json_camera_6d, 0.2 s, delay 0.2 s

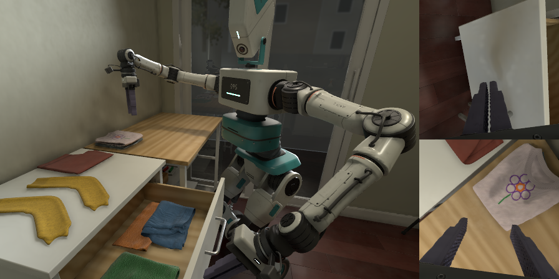R -381 -136 1020, 1 97 25, -50 -21 84, 75. L 3 346 526, -69 61 39, -68 -73 -9, 4. Base. Camera 1163, 3 -94 -34
{"right": {"position": [-0.381, -0.136, 1.020], "rotation": [-0.865, 0.139, -0.482, -0.501, -0.212, 0.839], "gripper": 0.075}, "left": {"position": [0.003, 0.346, 0.526], "rotation": [-0.229, 0.327, -0.917, -0.682, -0.726, -0.088], "gripper": 0.004}, "base": [0.000, 0.000, 0.000]}

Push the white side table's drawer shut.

{"right": {"position": [-0.381, -0.136, 1.020], "rotation": [-0.865, 0.139, -0.482, -0.501, -0.212, 0.839], "gripper": 0.075}, "left": {"position": [-0.003, 0.346, 0.526], "rotation": [-0.229, 0.319, -0.920, -0.680, -0.728, -0.083], "gripper": 0.007}, "base": [0.000, 0.000, 0.000]}
